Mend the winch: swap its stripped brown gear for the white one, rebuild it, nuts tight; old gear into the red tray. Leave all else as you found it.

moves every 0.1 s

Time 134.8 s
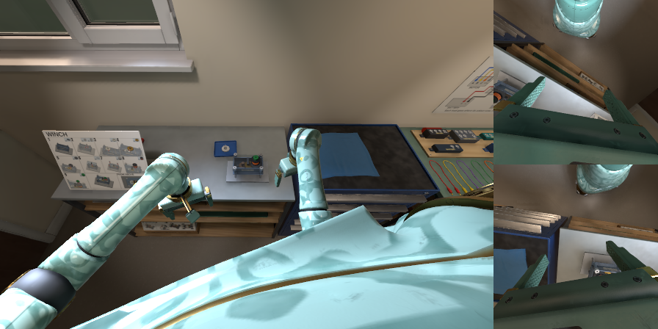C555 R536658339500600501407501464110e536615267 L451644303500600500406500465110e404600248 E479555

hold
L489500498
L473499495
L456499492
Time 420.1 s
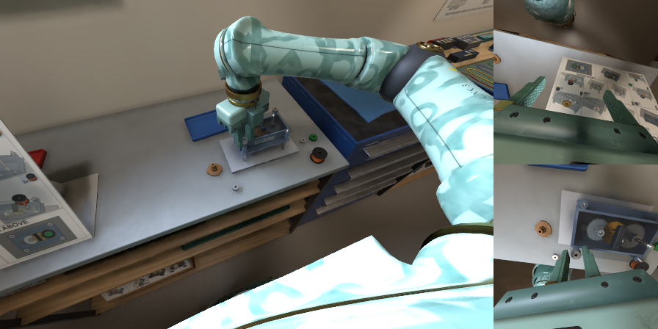C555 R491593329500600500565500576025e563546326 L387549270500600499406500465110e362515206 E479555

R500500500500440500500
R501500500500440500500
R501499499500440500500e496520496
R500500499500444500500
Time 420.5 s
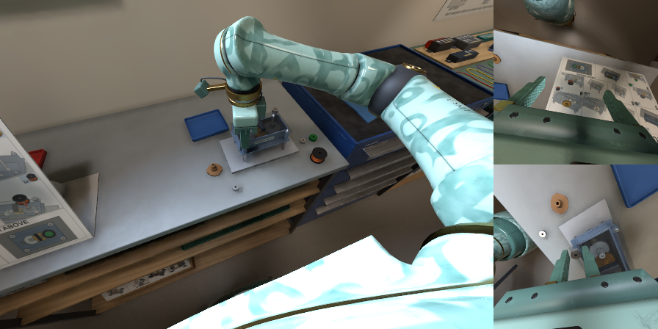C555 R491593329500600500482500598025e561554326 L387549271500600499406500465110e362516206 E479555

R500500500500465500500
R500500500500487500500
hold
hold
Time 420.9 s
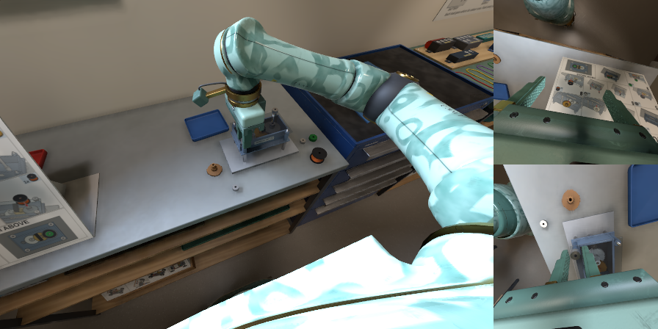C555 R491593330500600500461500592025e561558325 L387549271500600499406500465110e362516206 E479555

R501500499500526500484
R501500499500550500500
R500499500501560500500
R500499499501560500500
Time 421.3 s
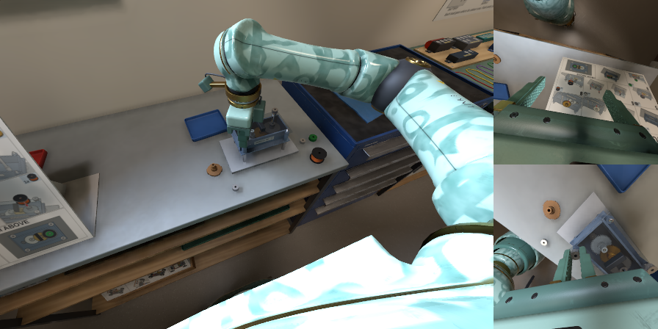C555 R491593329500600501518499598016e562552326 L387549271500600499406500465110e362516206 E479555

R500499499500560500500
R501499499500560500500
R501499499500560500500e502485501
R500499499500560500500
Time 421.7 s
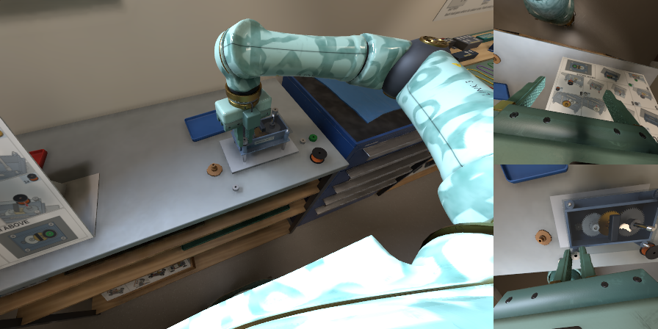C555 R491594329500600501593500538016e563544327 L387549271500600499406500465110e362516206 E479555

R500499499500561500500
R500499499500560500500
R500499499500560500500
R500499499500560500500
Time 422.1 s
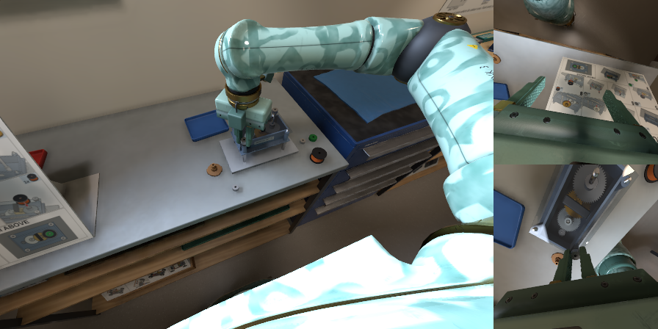C555 R491594329500600500587500451016e563537327 L387549271500600499406500465110e362516206 E479555

R500499499500560500500
R500499499500560500500
R500499499500560500500
R500499499500560500500
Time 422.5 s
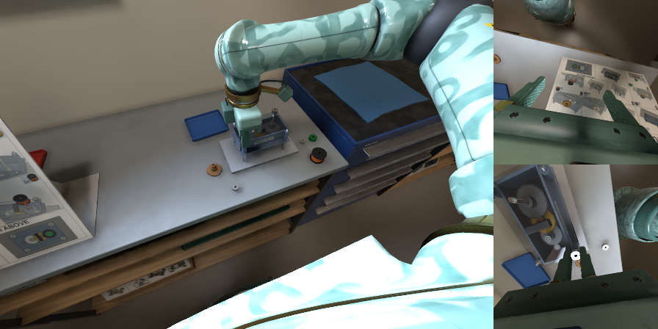C555 R491594329500600500517500401016e562530326 L387549271500600499406500465110e362516206 E479555

R500499499500560500500
R500499499500560500500
R500499499500560500500
R500499499501560500500
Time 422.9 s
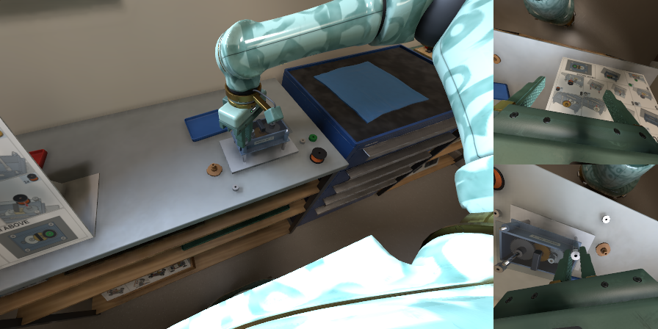C555 R491594329500600500434500425016e561522325 L387549271500600499406500465110e362516206 E479555

R500499499501560500500
R500499499500560500500
R500499500500560500500
R500499500500560500500
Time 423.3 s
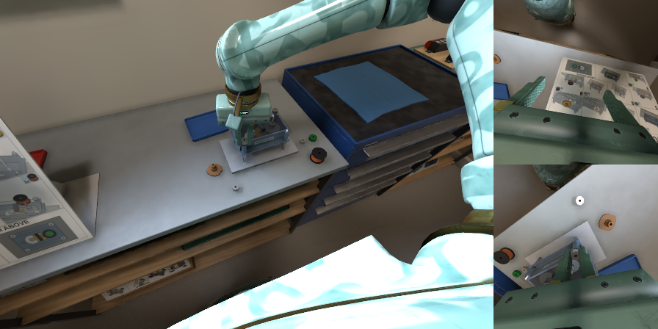C555 R491594329501600500400500493016e559514324 L387549271500600499406500465110e362515206 E479555

R500499500501560500500
R500499500501556500500
R500499500500536500500
hold
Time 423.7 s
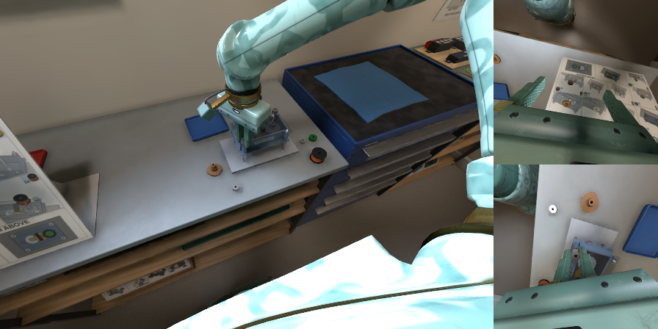C555 R491594329501600500423501564016e556508321 L387549271500600499406500465110e362516206 E479555

hold
R500499500501500500500
hold
hold
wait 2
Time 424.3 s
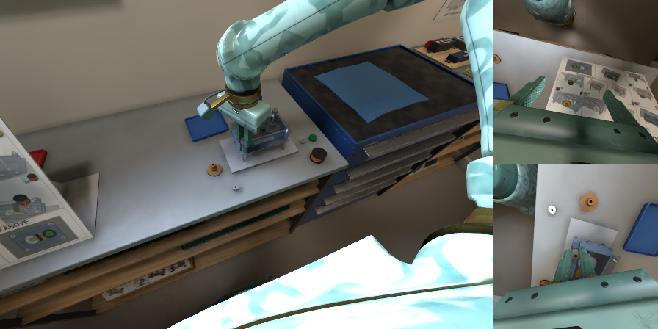C555 R491594329501600500423500564016e555507321 L387549271500600499406500465110e362516206 E479555

R500499499500475500510
R500499499500450500509
R501499500500440500500
R501500500500439500500
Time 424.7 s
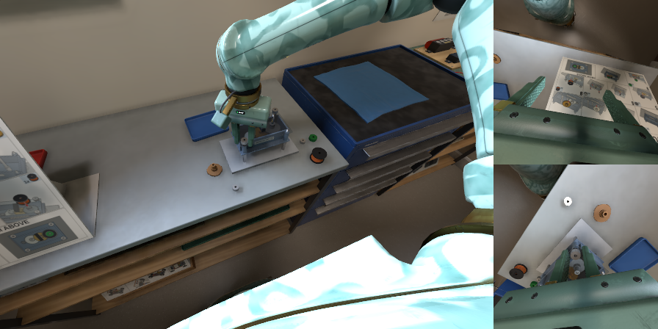C555 R491593329500600500401500512025e558513323 L387549271500600499406500465110e362516206 E479555

R500501499500440500500
R500501499500440499500
R500500500500440499500
R500499500500440500500
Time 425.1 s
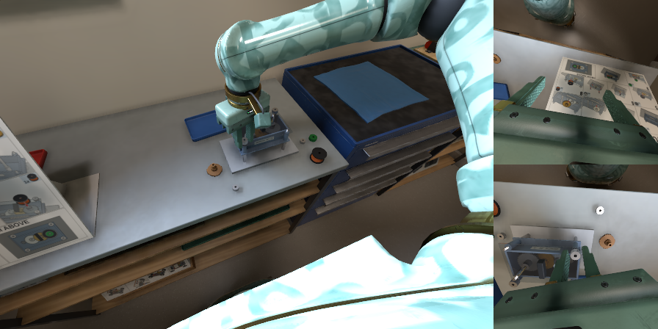C555 R491594329500600500429500430025e561521325 L387549271500600499406500465110e362516206 E479555

R501500499500440500500
R501500499500440499500
R500500500500440499500
R500500500500440500500
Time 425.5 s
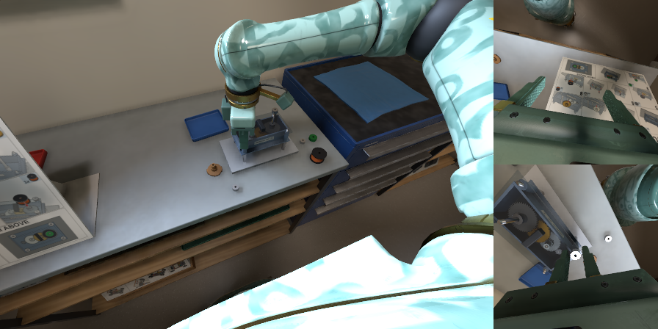C555 R491594329501600500510500400025e562529326 L387549271500600499406500465110e362516206 E479555

R500500499500440500500
R500500499500440500500
R500500500500440500500
R501500500500440500500
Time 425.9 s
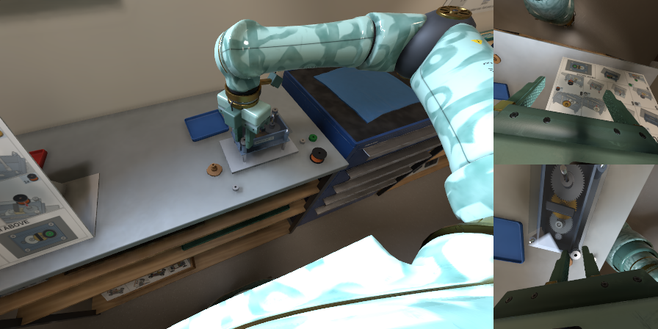C555 R491594329500600500584500445025e563536327 L387549271500600499406500465110e362516206 E479555

R501500499500440500500
R500500499500440500500
R500500499501440500500
R500500500501440500500
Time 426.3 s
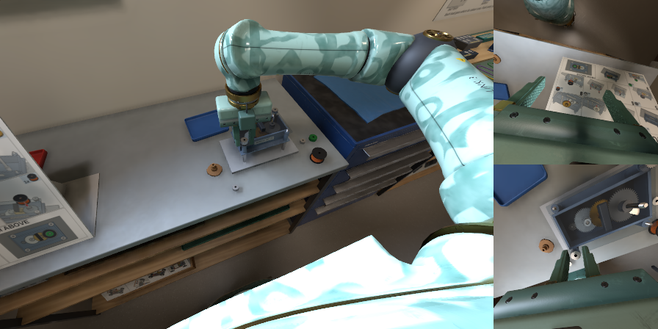C555 R491594329500600500595500531025e563543327 L387549271500600499406500465110e362516206 E479555

R500499500500440500500
R500499499500440500500
R500500499500440500500
R500500499500440499500e496520498
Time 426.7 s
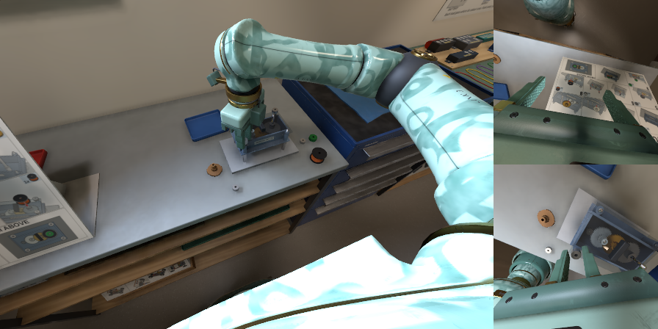C555 R491593329500600500536500593025e562550326 L387549271500600499406500465110e362516206 E479555

R500500500500440499500
R500500500500445500500
R500500500500465500500
R501500499500487500500
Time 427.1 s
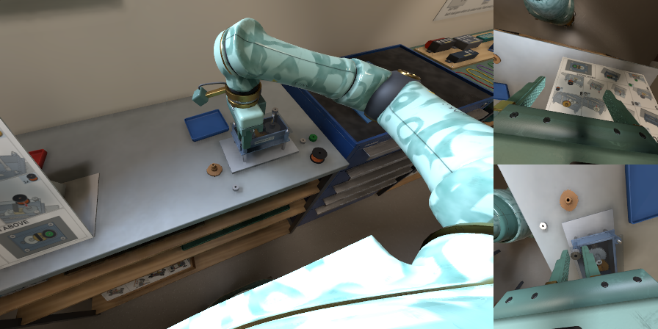C555 R491593329500600501466499594025e561557325 L387549270500600499406500465110e362515206 E479555

hold
hold
R500499500500525500484
R500499500500550500500
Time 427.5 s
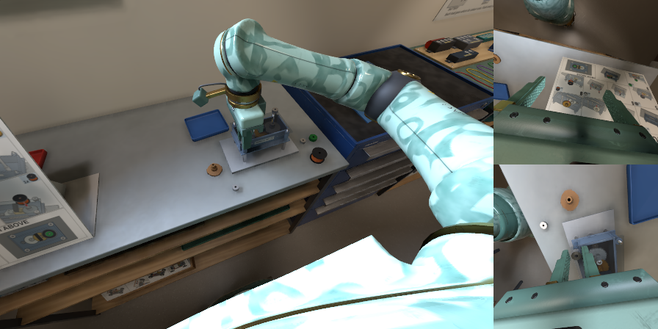C555 R491593329500600500474500597017e561556325 L387549270500600499406500465110e362515206 E479555

R500499500500560500500
R501499500500560500500e503484502
R501499500501560500500
R501499500501560500500
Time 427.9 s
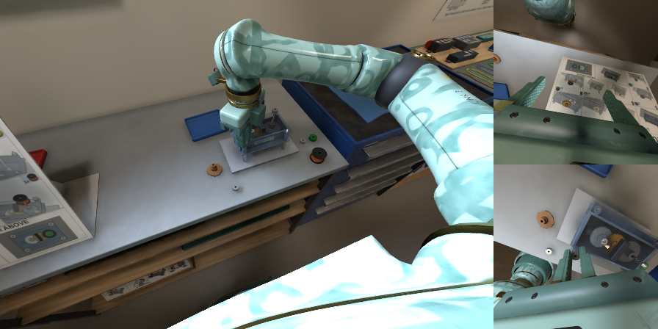C555 R491594329500600500549500587016e563549326 L387549271500600499406500465110e362515206 E479555

R501499499500561500500
R500499499500561500500
R500499499500560500500
R500499499500560500500
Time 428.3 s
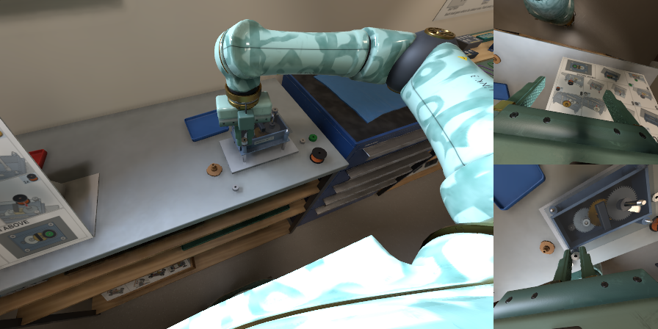C555 R491594329500600500600500505016e563541327 L387549271500600499406500465110e362515206 E479555

R500499499500560500500
R500499499500560500500
R500499499500560500500
R500499499500560500500
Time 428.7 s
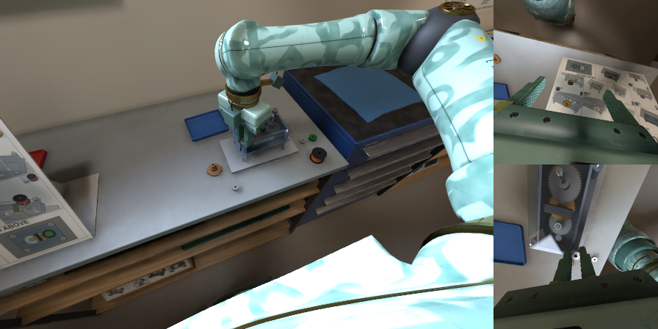C555 R491594329500600500574500433016e563533327 L387549271500600499406500465110e362515206 E479555

R500499499500560500500
R500499500500560500500
R500499500500560500500
R500499500500560501500
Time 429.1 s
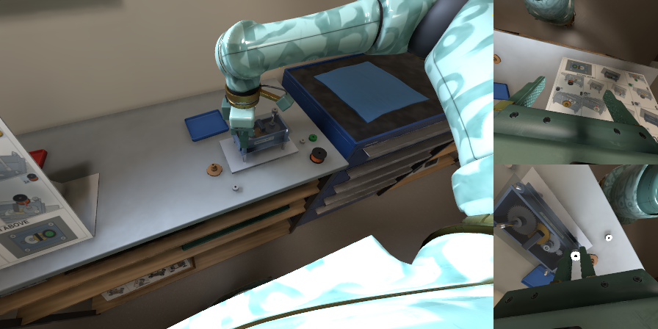C555 R491594329501600500483500401016e562526326 L387549271500600499406500465110e362515206 E479555

R499499500500560500500
R500499500500560500500
R500499500501560500500
R500499500501560500500
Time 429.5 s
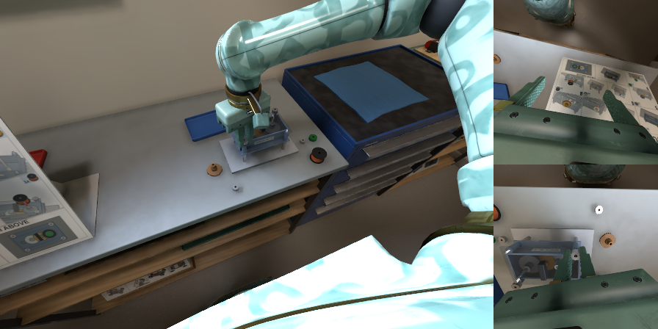C555 R491594329501600500413500451016e560518325 L387549271500600499406500465110e362515206 E479555

R500499500501560500500
R500499500500560500500
R500499500500560500500
R500499500501556500500
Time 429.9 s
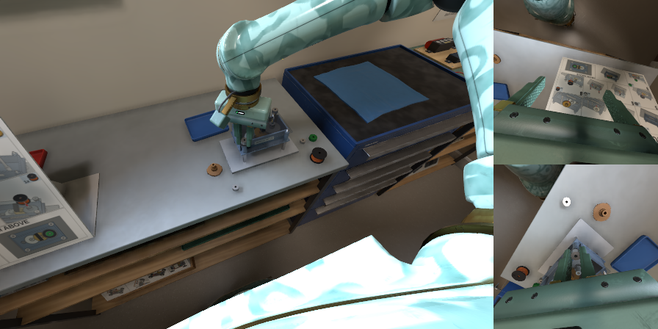C555 R491594329500600499407501537016e557510322 L387549271500600499406500465110e362515206 E479555

R500499501501535500500
R500499501501513500500
hold
hold
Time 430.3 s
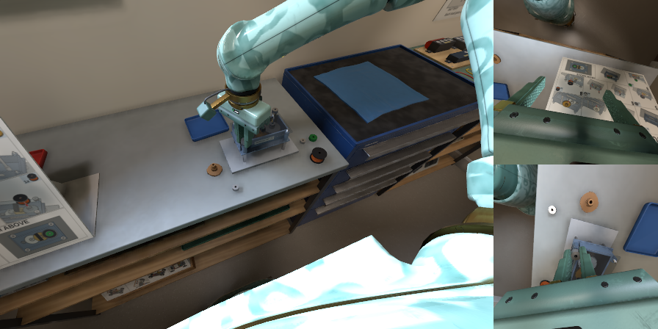C555 R491594329500600500424501565016e555507321 L387549271500600499406500465110e362515206 E479555

R500499500500474500510
R500499500500449500509
R501500500500440500500
R501500500500440500500
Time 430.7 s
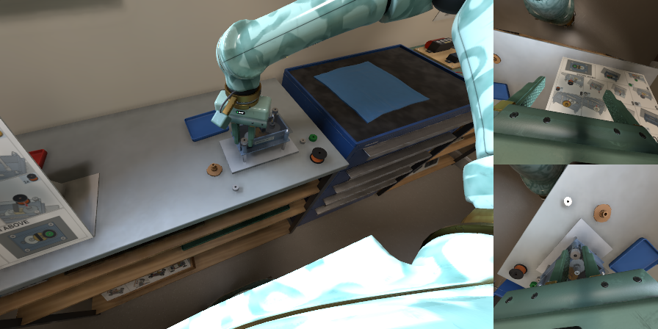C555 R491594329500600500403500523025e558513323 L387549271500600499406500465110e362515206 E479555

R500500499500440500500
R500500499500440500500
R500500500500440500500
R501500500500440500500
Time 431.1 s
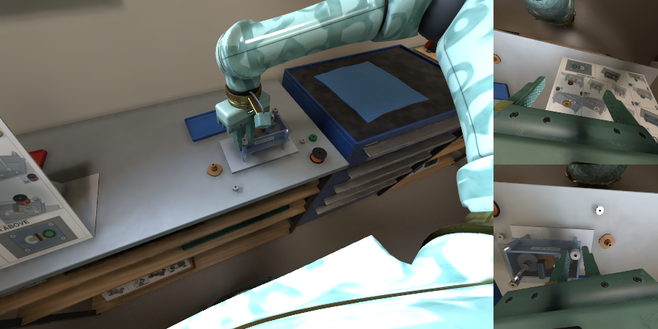C555 R491594329500600500429500430025e561521325 L387549271500600499406500465110e362515206 E479555

R501500499500440500500
R500500499501440500500
R500500500501440500500
R500500500500440499500
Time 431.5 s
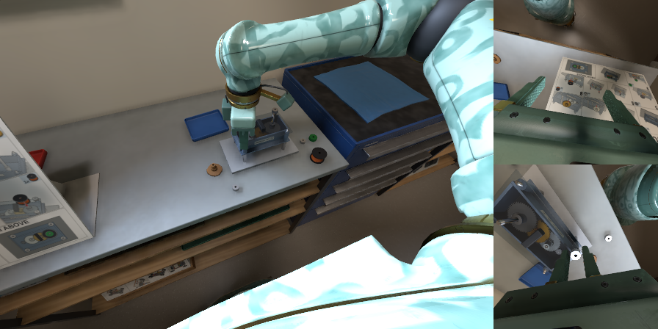C555 R491594329500600500510500400025e563529326 L387549271500600499406500465110e362515206 E479555

R500500500500440499500
R500500499500440500500
R501500499500440500500
R500499499500440500500
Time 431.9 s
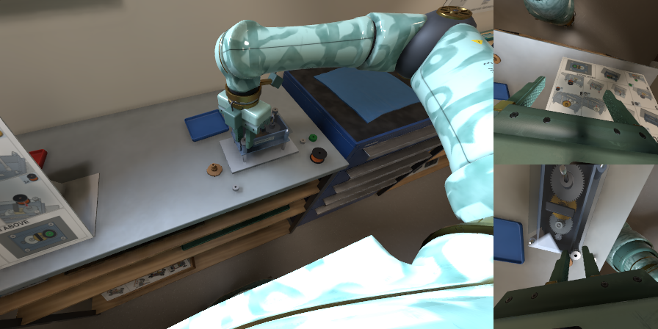C555 R491594329500600500583500445025e563536327 L387549271500600499406500465110e362515206 E479555

R500500500500440500500
R500500500500440500500
R500500500500440500500
R500500499500440500500
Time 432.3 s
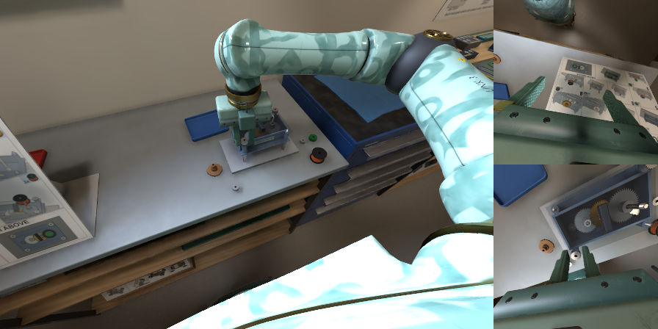C555 R491594329500600500598500520025e563543327 L387549271500600499406500465110e362515206 E479555

R500500499500440500500
R500500499500444500500
R501500499500465500500
hold
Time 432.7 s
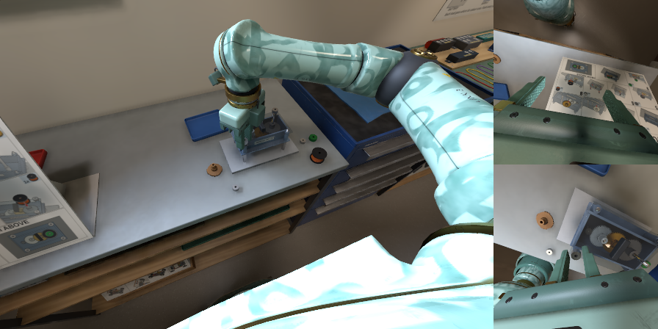C555 R491594329500600500549500587025e562549326 L387549271500600499406500465110e362515206 E479555

R500499500501498500500
hold
hold
R501500500500526501484
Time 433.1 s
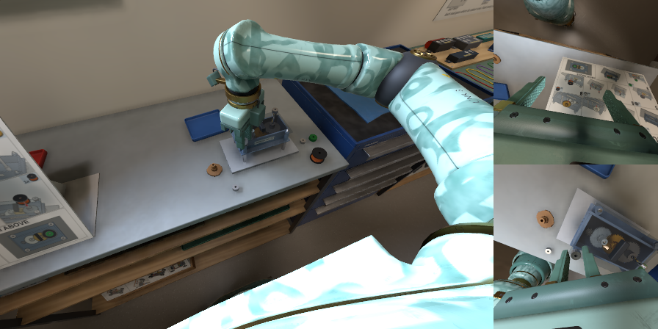C555 R491594329500600501548499588025e562549326 L387549271500600499406500465110e362515206 E479555

R501500500499550501500
R500499499499559500500
R500499499500560500500
R500499499500561500500
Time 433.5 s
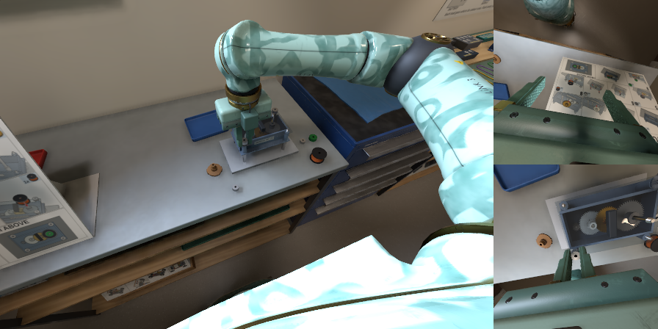C555 R491594329500600500596500527016e563542327 L387549271500600499406500465110e362515206 E479555

R500499499500561500500
R500499499500560500500
R500499499500560500500
R500499499500560500500
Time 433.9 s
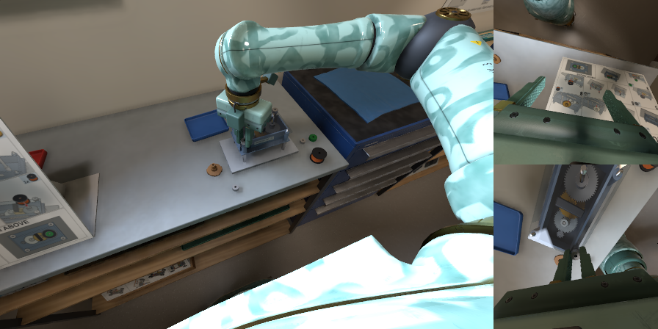C555 R491594329500600500581500441016e563535327 L387549271500600499406500465110e362515206 E479555

R500499499500560500500
R500499499500560500500
R500499499500560500500
R500499499500560500500
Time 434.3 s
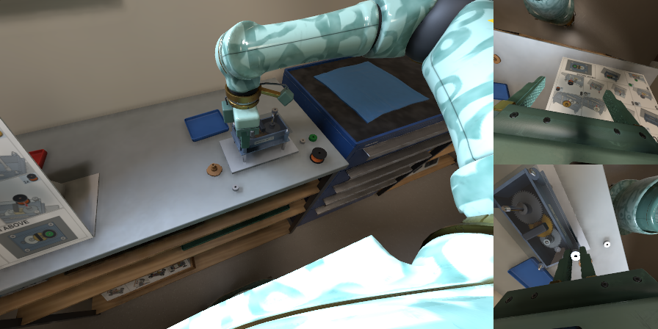C555 R491594329500600500506500400016e562527326 L387549271500600499406500465110e362515206 E479555

R500499500500560500500
R500499500500560501500
R500499500500558501500
R500499500500544500500
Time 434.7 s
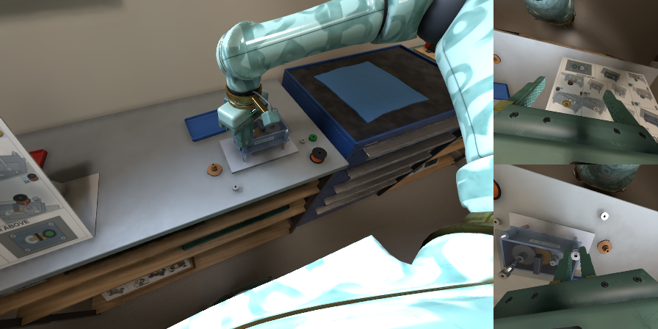C555 R491594329500600500435500424016e561520325 L387549271500600499406500465110e362515206 E479555

R500500500500491500500
hold
hold
hold
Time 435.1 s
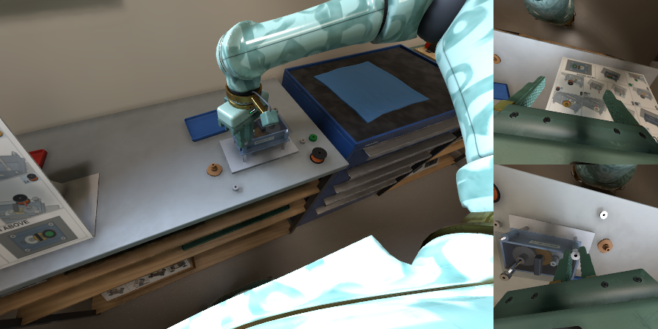C555 R491594329500600500432500426016e561521325 L387549271500600499406500465110e362515206 E479555

hold
R501500499500523500500
R501500499500548500500
R500500500500559500500
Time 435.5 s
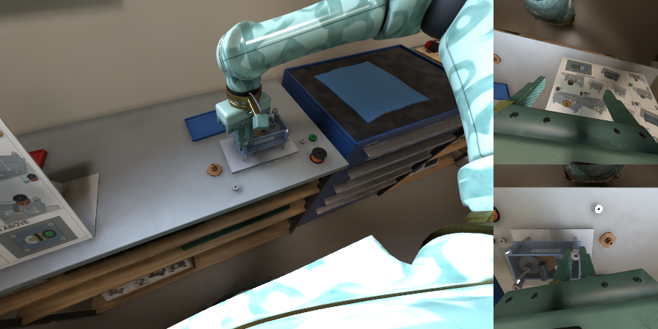C555 R491594329500600500412500452016e560518324 L387549271500600499406500465110e362515206 E479555

R500500500500556500500
R500499500500536500500
R501499500500514500500
hold
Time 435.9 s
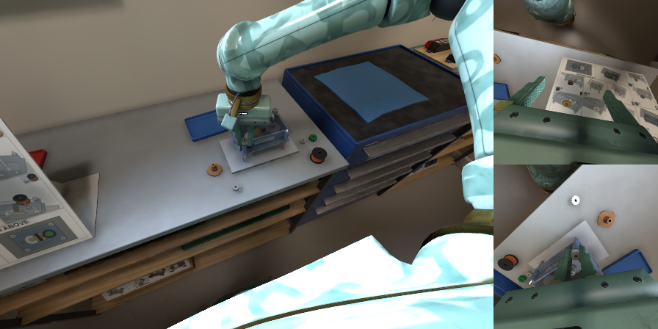C555 R491594329500600500400500504016e559514323 L387549271500600499406500465110e362515206 E479555

hold
R500499500500500500510
R500499500500499500509
hold
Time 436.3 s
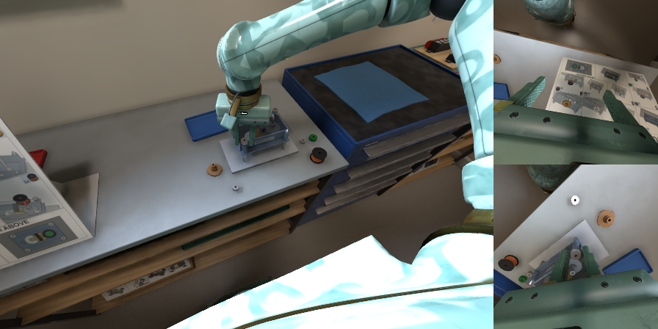C555 R491594329500600500400500505026e559514323 L387549271500600499406500465110e362515206 E479555

hold
R501498499
R501491499
R504482501501498500500
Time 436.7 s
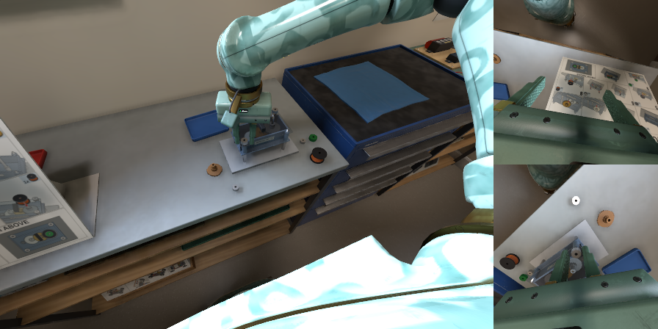C555 R491592329500600500400500503025e559513323 L387549271500600499406500465110e362515206 E479555

R520474509501489500500
R539470517500477500500
R554476523499464500500
R561487526500454499500
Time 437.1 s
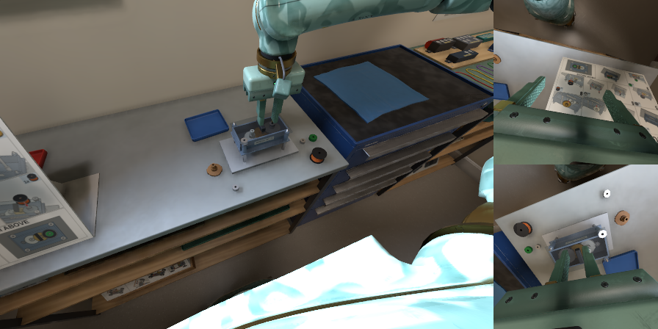C555 R509581337499600500407499464025e575513319 L387549271500600499406500465110e362516206 E479555

R562503527500447499500
R560516527500443499500
R553534524500442499500
R543549519501442499500
